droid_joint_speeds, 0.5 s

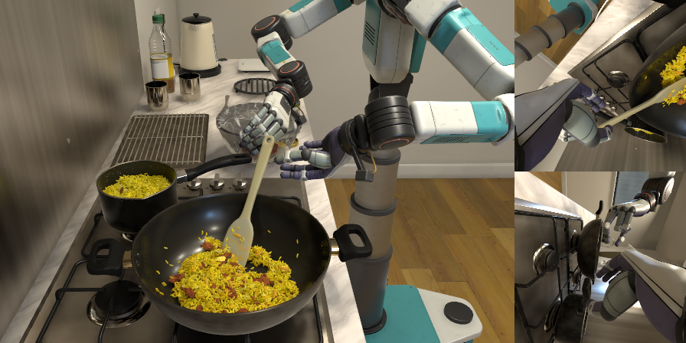R joints 63 -6 -98 94 -6 -41 14, 383 353 1059, 77 37 -52, -31 93 21, 46, tips 15 17 122, 21 78 123, 4 79 123, -12 78 120, -27 80 107. L joints -49 44 56 111 -71 68 -12, 316 489 1082, 97 -18 -17, 24 60 76, 36, tips 15 -22 122, 23 -72 123, 7 -73 123, -8 -31 78, -18 -33 70. Torso joints 543. Camera 373 1307 1514, -1 -88 -48, -100 1 0

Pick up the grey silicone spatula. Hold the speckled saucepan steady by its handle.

[-0.20, -0.06, 0.18, -0.31, 0.04, 0.24, -0.29, 0.67, 0.001, 0.013, -0.002, 0.000, -0.010, -0.001, 0.000, -0.007, -0.001, 0.000, -0.004, 0.000, 0.000, -0.004, 0.001, 0.13, 0.15, -0.19, -0.06, -0.03, -0.12, 0.08, 0.74, 0.001, -0.019, -0.003, 0.000, 0.014, -0.002, 0.000, 0.011, -0.002, -0.001, 0.000, -0.003, 0.001, 0.001, -0.002, 0.000]
